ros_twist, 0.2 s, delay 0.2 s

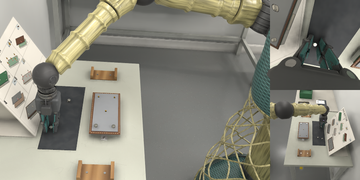R 965 -287 22, 1 0 -100, -90 44 0, 23. Base. Camera 1141 586 918, -40 -66 -63, -89 45 9

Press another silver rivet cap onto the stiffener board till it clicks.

twist: {linear: {x: 0.000, y: 0.000, z: 0.000}, angular: {x: 0.00, y: 0.00, z: 0.00}}
gripper: {position: 0.000}
cmd_vel: {linear: {x: 0.000, y: 0.000}, angular: {z: 0.00}}
